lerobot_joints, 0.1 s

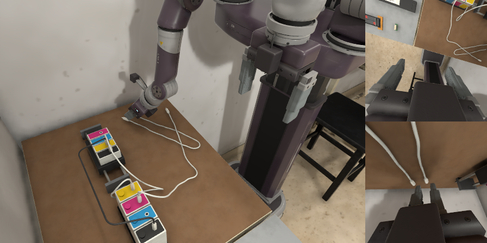R joints -8 54 79 37 -96 40 -13, 421 -283 45, 28 -61 -74, 91 41 1, 20. L joints 0 9 12 126 0 32 0, 353 188 373, 0 0 -100, 1 -100 0, 94. Torso joints 910. Camera 709 386 662, -46 -57 -68, -79 61 1
{"right_j1.pos": -7.9, "right_j2.pos": 54.2, "right_j3.pos": 79.2, "right_j4.pos": 37.0, "right_j5.pos": -96.3, "right_j6.pos": 40.1, "right_j7.pos": -13.4, "right_grip.pos": 22, "left_j1.pos": 0.0, "left_j2.pos": 9.1, "left_j3.pos": 12.3, "left_j4.pos": 125.9, "left_j5.pos": 0.2, "left_j6.pos": 32.5, "left_j7.pos": 0.4, "left_grip.pos": 100, "t1.pos": 910.4}

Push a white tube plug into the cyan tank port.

{"right_j1.pos": -5.2, "right_j2.pos": 59.4, "right_j3.pos": 76.6, "right_j4.pos": 33.7, "right_j5.pos": -98.0, "right_j6.pos": 39.9, "right_j7.pos": -14.1, "right_grip.pos": 22, "left_j1.pos": 0.0, "left_j2.pos": 9.1, "left_j3.pos": 12.3, "left_j4.pos": 125.9, "left_j5.pos": 0.2, "left_j6.pos": 32.5, "left_j7.pos": 0.5, "left_grip.pos": 100, "t1.pos": 910.4}
